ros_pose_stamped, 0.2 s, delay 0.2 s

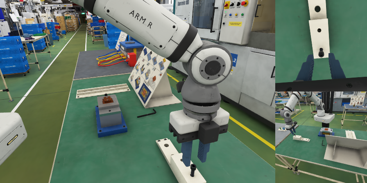R 710 -14 102, 1 -1 -100, 96 28 1, 30. Base. Camera 598 -315 405, -4 91 -40, 100 2 -4
pose: {position: {x: 0.7095, y: -0.0142, z: 0.1022}, orientation: {x: 0.598, y: 0.801, z: -0.001, w: 0.005}}
gripper: {position: 0.0297}
base: {forward: 0.0000, left: 0.0000, turn_left: 0.000}

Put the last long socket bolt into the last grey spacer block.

pose: {position: {x: 0.7098, y: -0.0142, z: 0.0812}, orientation: {x: 0.598, y: 0.801, z: -0.001, w: 0.005}}
